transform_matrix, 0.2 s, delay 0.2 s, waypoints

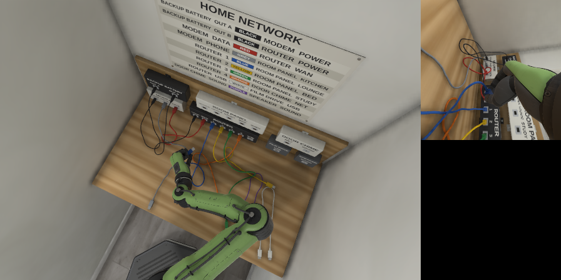R 481 -430 919, 36 -66 -66, 93 28 23, 3, tips 15 34 124, 16 60 126, 6 45 63, -10 43 55. Base. Camera 157 -372 2063, 28 -14 -95, -47 -88 -1
matrix: -0.036 0.932 0.360 0.481 0.695 0.283 -0.661 -0.430 -0.718 0.226 -0.658 0.919; gripper: 0.003; thumb: 0.015 0.034 0.124; index: 0.016 0.060 0.126; middle: 0.006 0.045 0.063; ring: -0.010 0.043 0.055
base: 0.000 0.000 0.000

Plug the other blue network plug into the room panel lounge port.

matrix: -0.033 0.931 0.365 0.474 0.695 0.284 -0.660 -0.432 -0.718 0.232 -0.657 0.909; gripper: 0.000; thumb: 0.017 0.047 0.120; index: 0.018 0.046 0.121
